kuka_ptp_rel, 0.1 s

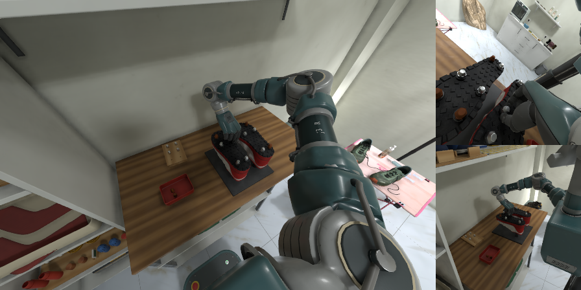R joints 97 48 -114 77 -69 108 19, 482 -326 193, -1 -1 -100, -99 -12 1, 4, tips 16 33 124, 15 60 126, 7 45 62, -10 43 56, -22 42 51. Torso joints 720. Base. Head -30 49. Camera 120 -43 678, 57 -33 -76, -50 -87 0

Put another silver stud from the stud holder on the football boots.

PTP_REL {A1 -0.42, A2 1.63, A3 0.50, A4 -1.49, A5 4.46, A6 -2.40, A7 8.17}
GRIP(0.0)
